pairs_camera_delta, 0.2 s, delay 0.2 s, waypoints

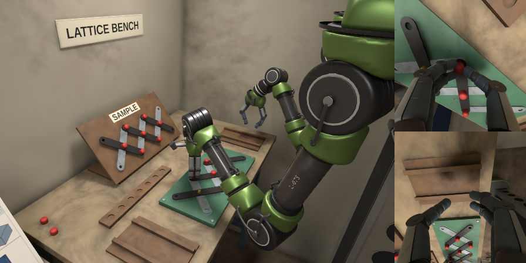R 249 -41 1196, -4 88 47, 89 25 -38, 35, tips 0 -26 145, 12 25 146, -12 26 147. L -14 147 946, -3 92 40, -10 -40 91, 9, tips 0 13 145, 12 -14 147, -12 -11 146. Base. Camera 613, 5 -88 -47

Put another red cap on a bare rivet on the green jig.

R: position x=+0 y=+0 z=-1 rotation rx=+0.3 ry=-0.3 rz=-0.3 grip=-1 thumb thumb_x=+0 thumb_y=+0 thumb_z=+0 index index_x=+0 index_y=-1 index_z=+0 middle middle_x=+0 middle_y=-1 middle_z=+0 | L: position x=+0 y=+5 z=+3 rotation rx=-0.1 ry=-0.1 rz=+0.0 grip=-9 thumb thumb_x=+0 thumb_y=-14 thumb_z=-6 index index_x=+0 index_y=+14 index_z=-6 middle middle_x=+0 middle_y=+10 middle_z=-4 | base forward=+0 left=+0 turn_left=+0.0
